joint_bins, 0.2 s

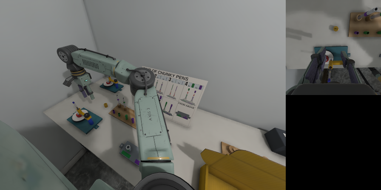R joints -29 108 -86 70 106 -99 105, 468 551 962, 0 0 -100, -5 -100 0, 45. Torso joints 604. Base. Camera 231 41 1344, 67 37 -64, 48 -88 0

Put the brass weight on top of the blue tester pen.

137 118 121 130 121 138 118 95 127 128 128 128
